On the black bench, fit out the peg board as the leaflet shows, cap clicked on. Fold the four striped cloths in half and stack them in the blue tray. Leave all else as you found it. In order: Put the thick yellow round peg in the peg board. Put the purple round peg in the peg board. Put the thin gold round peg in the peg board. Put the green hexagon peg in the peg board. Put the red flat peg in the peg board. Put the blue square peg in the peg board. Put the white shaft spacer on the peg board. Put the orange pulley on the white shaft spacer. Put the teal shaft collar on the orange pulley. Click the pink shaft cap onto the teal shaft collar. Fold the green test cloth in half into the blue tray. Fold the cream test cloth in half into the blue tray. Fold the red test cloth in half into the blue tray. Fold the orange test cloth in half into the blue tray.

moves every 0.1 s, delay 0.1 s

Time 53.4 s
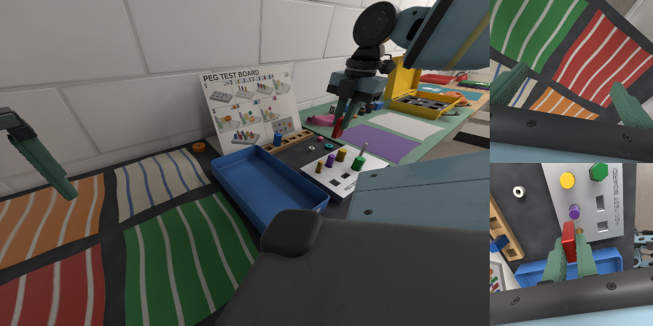C537 R566553359500600501556501417014e618508301 L443538269500600499442499419110e414503200 E446537

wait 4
R499501500
hold
R499501500
hold
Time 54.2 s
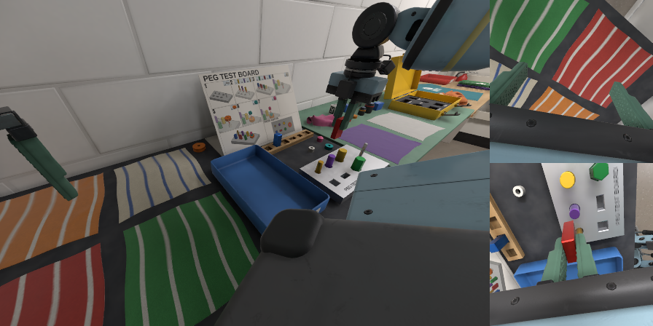C537 R565553359500600501556501417014e618509302 L443538269500600499442499419110e414503200 E446537

hold
R502501498
R504504495
R508507490
R512510486
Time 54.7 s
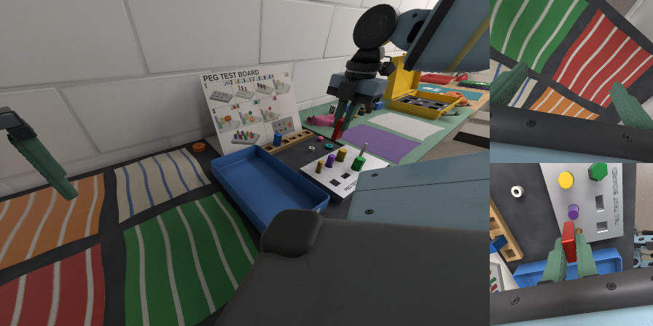C537 R567555357500600501556501417014e619509299 L443538269500600499442499419110e414503200 E446537

R515513483
R516515481500499500500e514513478
R515516482e515520482
R512516485e511517486
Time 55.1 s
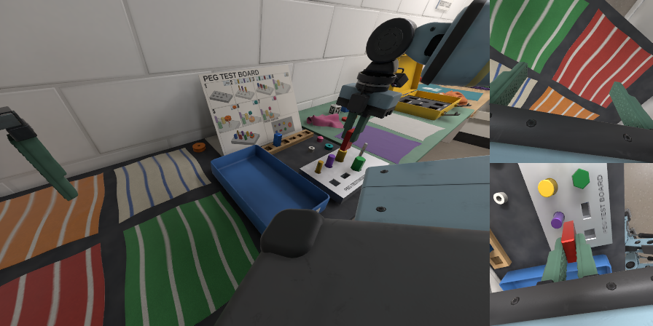C537 R573560350500600502557501418014e625515290 L443538269500600499442500419110e414503200 E446537

R508515490
R504514494
R502515497
R501516499
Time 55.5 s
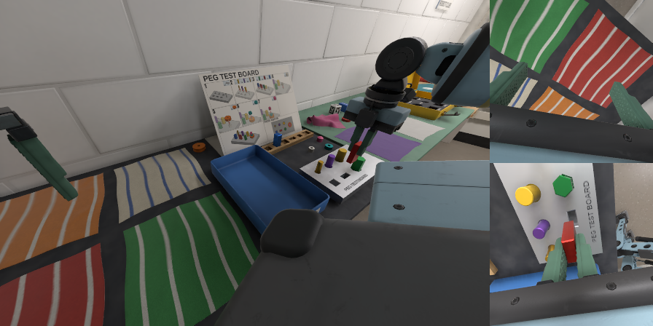C537 R576567346500600501557501418014e627518287 L443538269500600499442500419110e414503200 E446537

R501515500
R500514500
R500512500
R500508501
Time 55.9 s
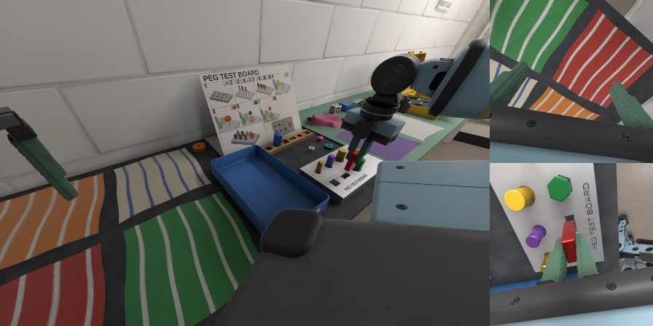C537 R576574346500600501557501418014e627519287 L443538269500600499442499419110e414503200 E446537

R500504500
hold
hold
hold
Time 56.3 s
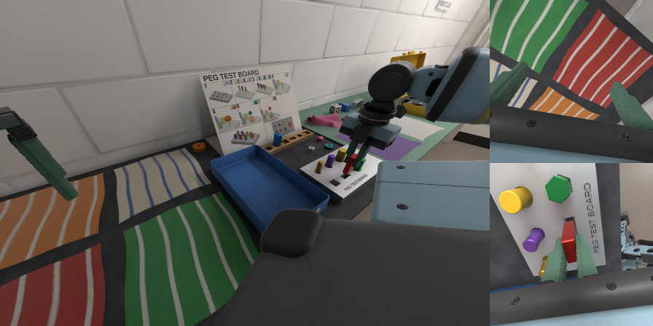C537 R576575346500600501557501418014e627519287 L443538269500600499442499419110e414503200 E446537

R500502500
R500505500499501501500
R499506501
R499506501
R500507500
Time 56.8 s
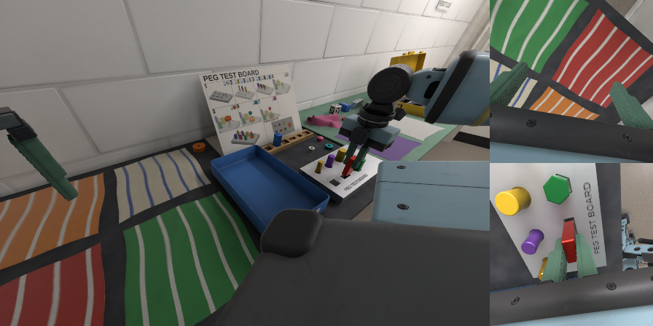C537 R576577346499600501556501417014e627520287 L443538269500600499442499419110e414503200 E446537

R500508500
R500507500
R500507500
R500507500
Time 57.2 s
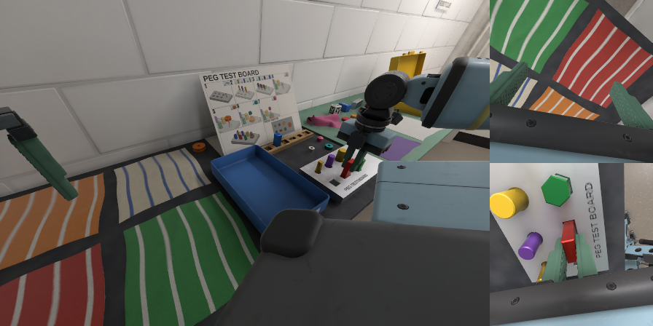C537 R576581346499600501556501417014e628520288 L443538269500600499442499419110e414503200 E446537

R500507500
R500506500
R500505500
R500503500
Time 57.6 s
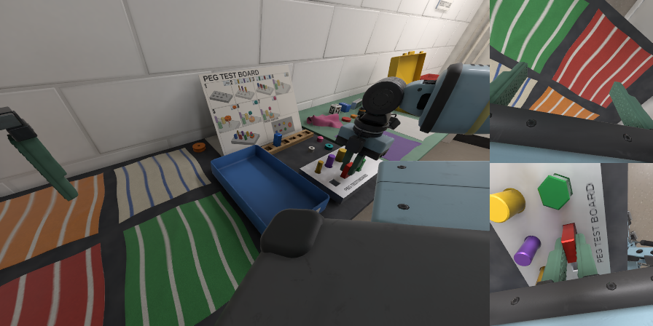C537 R576584346499600501556501417014e628521288 L443538269500600499442499419110e414503200 E446537

hold
hold
R500501500500500500527
hold
hold
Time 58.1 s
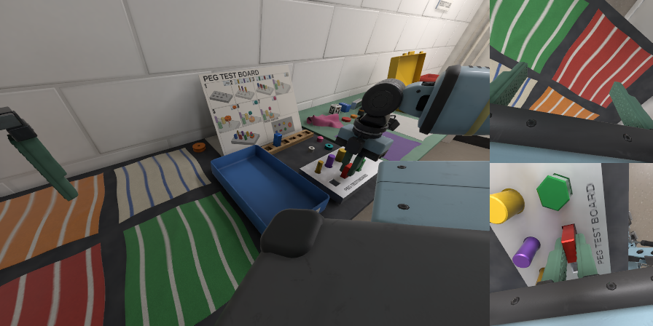C537 R576584346499600501556501417025e628521288 L443538269500600499442499419110e414503200 E446537

hold
hold
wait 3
R500497500
R500494500
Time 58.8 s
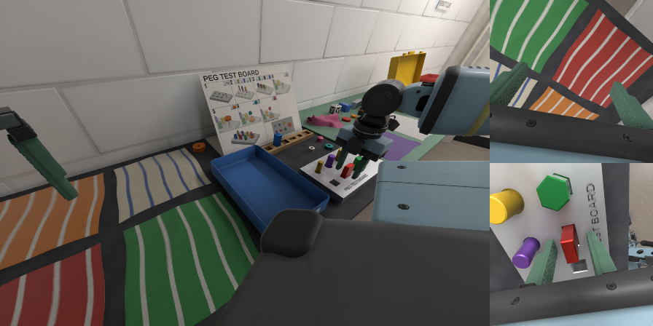C537 R576584346499600501556501417041e628521288 L443538269500600499442499419110e414503200 E446537

R500488500
R500483500
R500480500
R500481500e500499499
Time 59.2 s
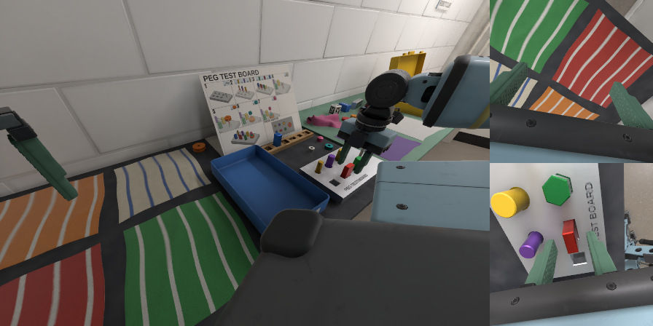C537 R576577346499600501556501417041e627519287 L443538269500600499442499419110e414503200 E446537

R500486500
R500492500
R500496500
R500499500
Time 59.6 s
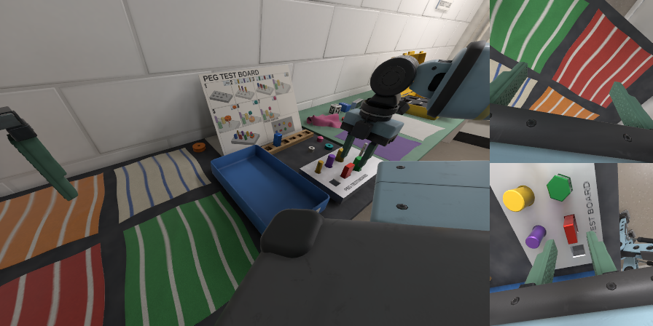C537 R576573346499600501556501417041e627519287 L443538269500600499442499419110e414503200 E446537

hold
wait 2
R500499501
R500498503
R499496506501500499500
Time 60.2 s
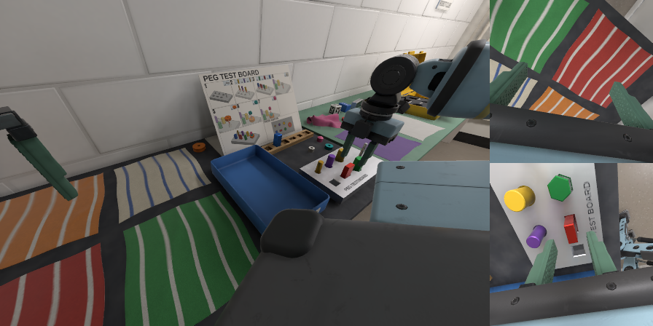C537 R576572347499600501556501417041e627519287 L443538269500600499442499419110e414503200 E446537

R498493510501500497500e495491508
R497490513502500497500e492486510
R495489516502499497500e491486513
R493487519502499497500e489486516
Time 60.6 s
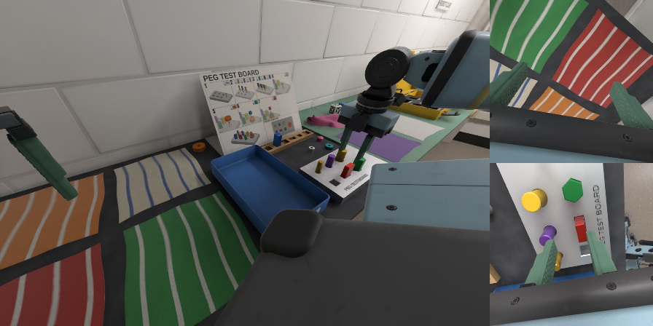C537 R575569352503600503557501418041e624514292 L443538269500600499442499419110e414503200 E446537

R491487521503499496500e487485518
R488486523503498496500e485485520
R485486525503498496500e483485522
R482488526503498497500e481486524
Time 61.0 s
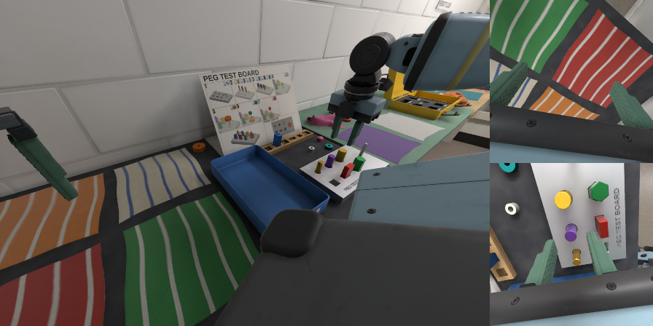C537 R570563362509599507559500419041e617507301 L443538269500600499442499419110e414503200 E446537

R479489526503498498500e479488525
R476491526502497498500e478490526
R473494526501497499500e477493527
R472497525501498500500e477496527
